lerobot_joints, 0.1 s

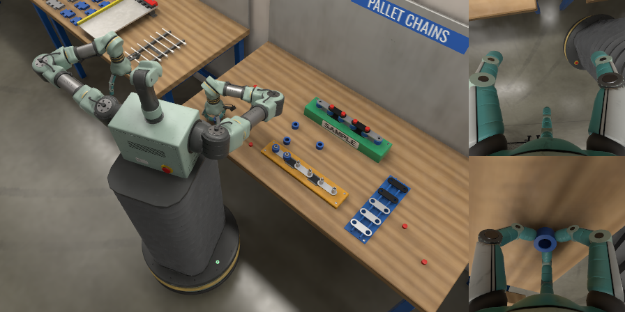R joints 72 21 -91 114 -144 110 80, 395 -43 826, 0 -1 -100, -92 40 -1, 30, tips 0 -26 133, 19 11 133, -18 10 134. L joints 105 78 -93 132 -120 119 -76, 331 362 1009, 0 0 -100, 0 -100 0, 142, tips 0 82 147, 71 -41 147, -71 -41 147. Torso joints 359. Base. Camera -678 -608 2294, 51 23 -83, 36 -93 -4
{"right_j1.pos": 72.0, "right_j2.pos": 21.4, "right_j3.pos": -90.8, "right_j4.pos": 113.8, "right_j5.pos": -144.2, "right_j6.pos": 109.9, "right_j7.pos": 80.4, "right_grip.pos": 21, "right_thumb_x.pos": 0.0, "right_thumb_y.pos": -26.3, "right_thumb_z.pos": 133.0, "right_index_x.pos": 18.9, "right_index_y.pos": 11.0, "right_index_z.pos": 133.4, "right_middle_x.pos": -17.6, "right_middle_y.pos": 10.2, "right_middle_z.pos": 133.9, "left_j1.pos": 105.1, "left_j2.pos": 77.8, "left_j3.pos": -92.8, "left_j4.pos": 131.8, "left_j5.pos": -120.2, "left_j6.pos": 119.3, "left_j7.pos": -75.9, "left_grip.pos": 100, "left_thumb_x.pos": 0.0, "left_thumb_y.pos": 82.0, "left_thumb_z.pos": 146.6, "left_index_x.pos": 71.1, "left_index_y.pos": -41.0, "left_index_z.pos": 146.5, "left_middle_x.pos": -71.1, "left_middle_y.pos": -41.0, "left_middle_z.pos": 146.5, "t1.pos": 358.5, "forward.pos": 0.0, "left.pos": 0.0, "turn_left.pos": 0.0}

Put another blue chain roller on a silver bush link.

{"right_j1.pos": 74.4, "right_j2.pos": 23.3, "right_j3.pos": -89.5, "right_j4.pos": 116.6, "right_j5.pos": -142.2, "right_j6.pos": 111.7, "right_j7.pos": 80.1, "right_grip.pos": 10, "right_thumb_x.pos": 0.0, "right_thumb_y.pos": -21.3, "right_thumb_z.pos": 130.0, "right_index_x.pos": 9.9, "right_index_y.pos": 6.0, "right_index_z.pos": 127.4, "right_middle_x.pos": -8.6, "right_middle_y.pos": 5.2, "right_middle_z.pos": 126.9, "left_j1.pos": 105.1, "left_j2.pos": 77.8, "left_j3.pos": -92.8, "left_j4.pos": 131.8, "left_j5.pos": -120.2, "left_j6.pos": 119.3, "left_j7.pos": -75.9, "left_grip.pos": 100, "left_thumb_x.pos": 0.0, "left_thumb_y.pos": 82.0, "left_thumb_z.pos": 146.6, "left_index_x.pos": 71.1, "left_index_y.pos": -41.0, "left_index_z.pos": 146.5, "left_middle_x.pos": -71.1, "left_middle_y.pos": -41.0, "left_middle_z.pos": 146.5, "t1.pos": 358.6, "forward.pos": 0.0, "left.pos": 0.0, "turn_left.pos": 0.0}
